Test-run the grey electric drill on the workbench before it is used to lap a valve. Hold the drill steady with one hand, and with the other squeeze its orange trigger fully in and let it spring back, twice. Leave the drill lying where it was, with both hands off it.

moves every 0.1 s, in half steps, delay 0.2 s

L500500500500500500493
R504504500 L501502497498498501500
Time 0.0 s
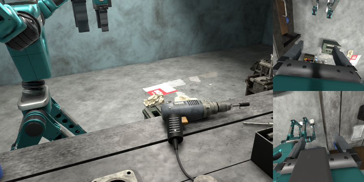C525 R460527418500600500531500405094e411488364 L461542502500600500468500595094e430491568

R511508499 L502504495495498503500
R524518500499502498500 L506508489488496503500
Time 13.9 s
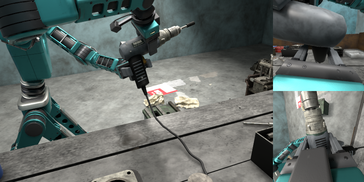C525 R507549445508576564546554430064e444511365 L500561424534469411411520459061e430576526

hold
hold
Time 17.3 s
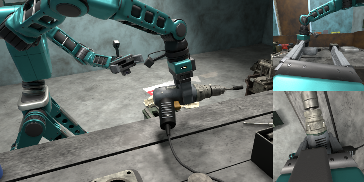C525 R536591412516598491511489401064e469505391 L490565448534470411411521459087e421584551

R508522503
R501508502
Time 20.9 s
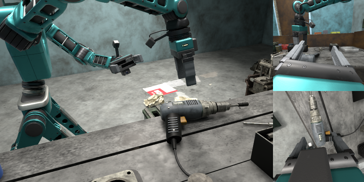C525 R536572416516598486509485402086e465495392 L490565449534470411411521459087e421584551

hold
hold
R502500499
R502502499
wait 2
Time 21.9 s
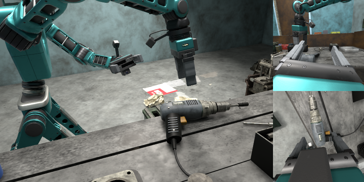C525 R536572415516598486509485402086e465495392 L490565449534470411411521459087e421584551

hold
hold
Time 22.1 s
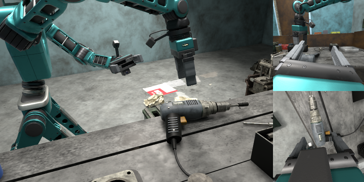C525 R536572415516598486509485402086e465495392 L490565449534470411411521459087e421584551

hold
hold
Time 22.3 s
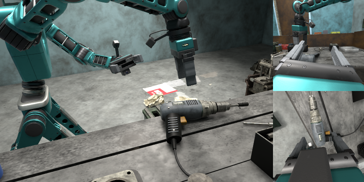C525 R536572415516598486509485402086e465495392 L490565449534470411411521459087e421584551

done
